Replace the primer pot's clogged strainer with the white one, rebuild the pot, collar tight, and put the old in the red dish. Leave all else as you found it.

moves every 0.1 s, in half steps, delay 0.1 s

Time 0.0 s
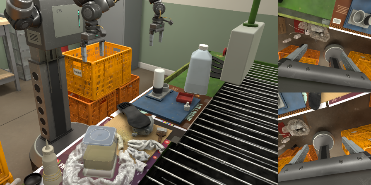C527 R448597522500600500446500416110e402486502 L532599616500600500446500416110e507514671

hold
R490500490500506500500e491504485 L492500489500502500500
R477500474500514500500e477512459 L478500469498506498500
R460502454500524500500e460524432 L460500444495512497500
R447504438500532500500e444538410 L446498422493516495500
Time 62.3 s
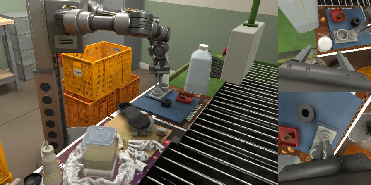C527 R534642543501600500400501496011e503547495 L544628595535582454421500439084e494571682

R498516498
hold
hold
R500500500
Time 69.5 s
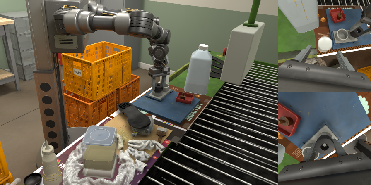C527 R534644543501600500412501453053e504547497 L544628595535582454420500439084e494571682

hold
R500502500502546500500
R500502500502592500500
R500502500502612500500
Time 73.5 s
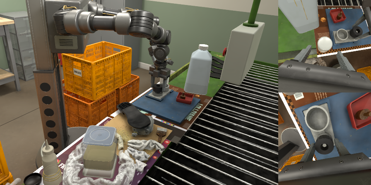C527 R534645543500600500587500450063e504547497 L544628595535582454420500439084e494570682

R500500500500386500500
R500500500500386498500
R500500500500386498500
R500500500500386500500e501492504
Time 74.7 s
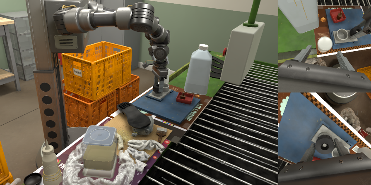C527 R534644543500600500460500592063e504541500 L544628595535582454420500439084e494570682

R498502500500388500500e499504496
R500500500500386500500
R500500500500386500500e499506496
R500498500500386500500
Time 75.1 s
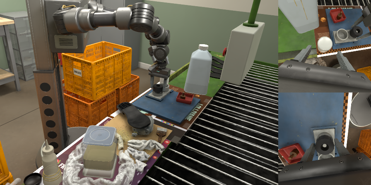C527 R534645542500600500405500533063e504541500 L544628595535582454420500439084e494570682

R498500500500386500500e500502500
R500498500500394498500e500502500
R500500500500434500500
R500500500500474500500
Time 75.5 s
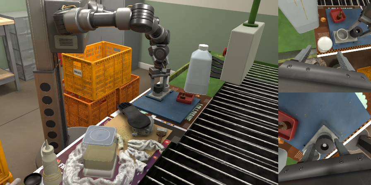C527 R534645543500600500409501458063e504542500 L544628595535582454420500439084e494570682

hold
hold
R500498500500502500460
R500500500500502500460
R500500500500500500460
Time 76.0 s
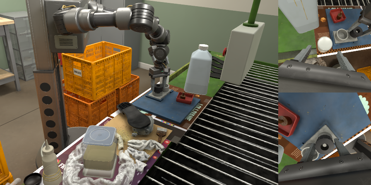C527 R534645543500600500412500453063e504541500 L544628595535582454420500439084e494570682

R500500500500500500460
R500500500500500500490
R500500500500500500490
R500500500500508500490
R500500500500546500500
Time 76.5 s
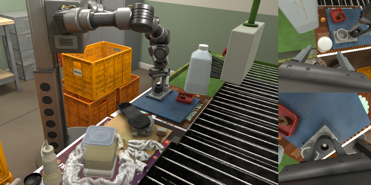C527 R534645543500600500412500453053e504541500 L544628595535582454420500439084e494570682

R500500500500588500500
R500500500500610500500
R500500500500612500500
R500500500500612500500
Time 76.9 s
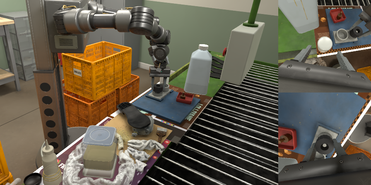C527 R534645543500600500400500505053e504545498 L544628595535582454420500439084e494570682

R500500500500614500500
R500500500500614500500
R500500500500614500500e499516494
R500500500500614500500
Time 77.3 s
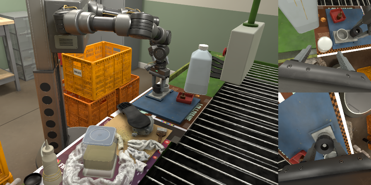C527 R534645543500600500436500577053e504550496 L544628595535582454420500439084e494570682

R500500500500612500500e500504500
R500500500500612500500e500500502
R500500500500614500500
R500500500502614500500e500496500
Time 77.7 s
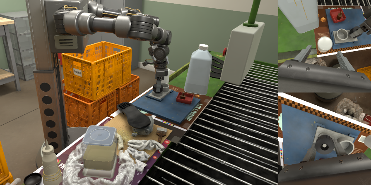C527 R534645543500600500514500599053e504551496 L544628595535582454421500439084e494570682

R500500500502614500500
R500500500500612500500e500504498
R500500500500612500500e500496498
R500500498500614500500
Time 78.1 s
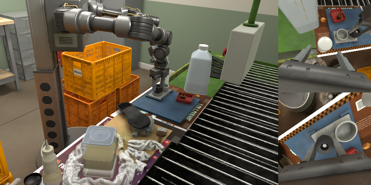C527 R534645543500600500582500557053e504552496 L544628595535582454420500439084e494570682

R500500498500614500500e500496498
R500500498500614500500e500496498
R500500498500614500500
R500500500500614500500e500498498
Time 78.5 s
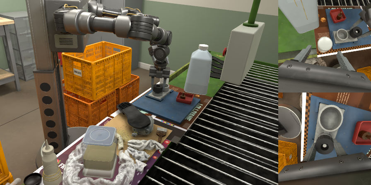C527 R534645543500600500597500477053e504551496 L544628595535582454421500439084e494570682

R500500500500614500500
R500500500500612500500e500502500
R500500500500608500500e500496502
R500500500500568500500
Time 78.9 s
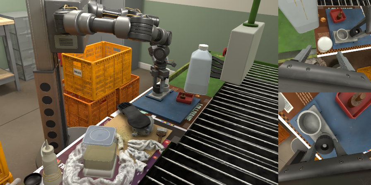C527 R534645543500600500549500413053e504552496 L544628595535582454420500439084e494570682

R500500500500526500500
hold
hold
R500500500500500500510
hold
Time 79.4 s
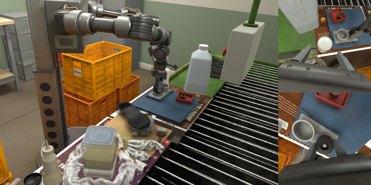C527 R534645543500600500521500402053e504552496 L544628595535582454420500439084e494570682

hold
hold
R500500500500492500500
R500500500500454500500
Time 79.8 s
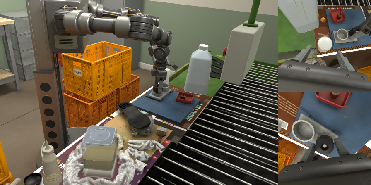C527 R534645543500600500521500402063e504552496 L544628595535582454420500439084e494570682

R500498500500412500500e501476506
R498496500500390500500
R498496500500386500500
R498496500500386500500
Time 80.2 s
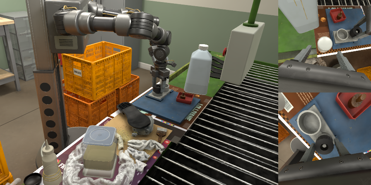C527 R534645543500600500567500426063e504548497 L544628595535582454421500439084e494571682

R500498500500388498500e502474510
R500498500500388498500
R500498500498388500500
R500500500498386500500
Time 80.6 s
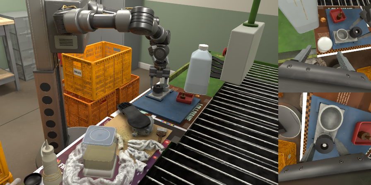C527 R534645543501600500600499499063e504544499 L544628595535582454420500439084e494570682

R500500500500386500500e501494504
R500500500500386500500
R500500500500386500500e500502498
R500498500500388500500
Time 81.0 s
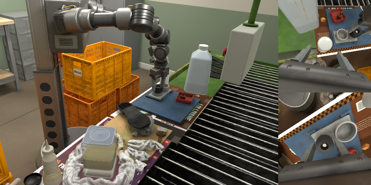C527 R534645543500600500567500574063e504541500 L544628595535582454420500439084e494570682

R500500500500388500500e499502496
R500500500500386500500
R498500498500386500500e500498502
R500498500500386500500e500504498
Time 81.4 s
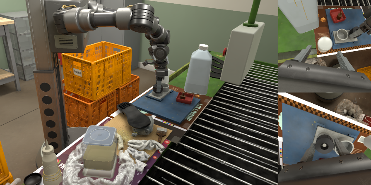C527 R534645543500600500491500600063e504541500 L544628595535582454420500439084e494570682

R500500500500386500500
R500500500500386500500e500502498
R500498500500386500500
R500500500500386500500e499504496
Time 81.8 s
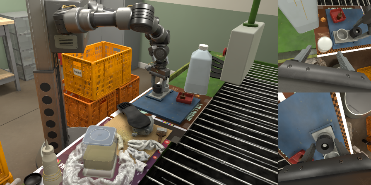C527 R534645543500600500420500560063e504542500 L544628595535582454420500439084e494570682

R500500500500388500500
R500500500500386500500e500502498
R500498500500394500500
R498500500500432500500e500502498
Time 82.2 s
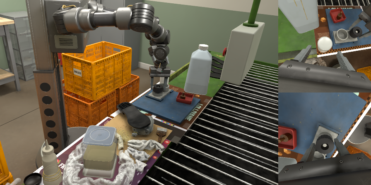C527 R534644543500600500402500482063e504541500 L544628595535582454420500439084e494570682

R500500500500476500500
hold
R500500500
R498500500500500500460
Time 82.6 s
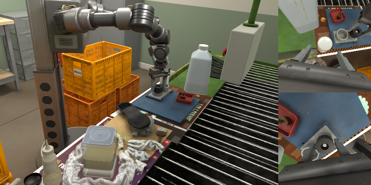C527 R534645543500600500412500453063e504542500 L544628595535582454420500439084e494570682

R500500500500500500460
R500498500500500500460
R500498500500500500460
R500498500500508500490
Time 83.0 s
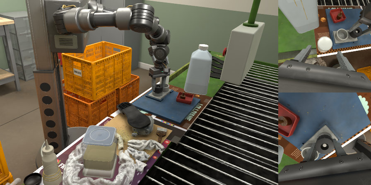C527 R534645543500600500412500453052e504542500 L544628595535582454420500439084e494570682

R500500500500546500490
R500500500500588500490
R500500500500610500500
R500500500500614500500
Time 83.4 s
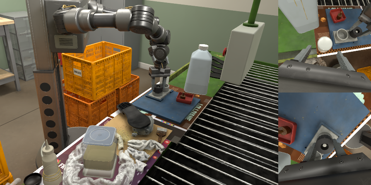C527 R534645543500600500401500484052e504544499 L544628595535582454420500439084e494570682

R500500500500614500500
R500500500500612500500e499516494
R500500500500612500500
R500500500500612500500
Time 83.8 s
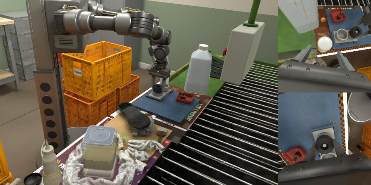C527 R534645543500600500422500562052e504548497 L544628595535582454420500439084e494570682

R502500500500614500500
R502500500500616500500e500506498
R502500500500614500500e500496502
R502500500500612498500
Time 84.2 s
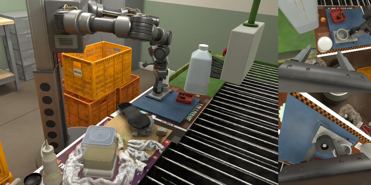C527 R534645543500600500493500600052e504552496 L544628595535582454420500439084e494570682

R502500500500614498500e500496498
R502500500500616500500
R502500500500614500500e500502500
R502500500500614500500e500496502
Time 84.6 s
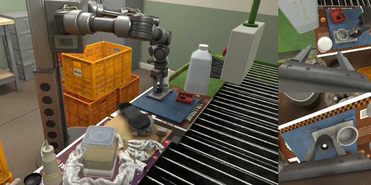C527 R534645543500600500569500572052e504552496 L544628595535582454420500439084e494570682

R502500498500614500500
R500500498500612500500e499498496
R500500498500614500500e500494500
R500500498500614500500
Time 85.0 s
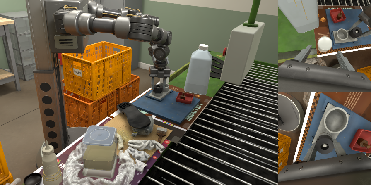C527 R534645543500600500600500498052e504552496 L544628595535582454420500439084e494570682

R500500498500614500500e500496498
R500500498500614500500
R500500498500614500500e500500498
R500500500500606500500e501494504
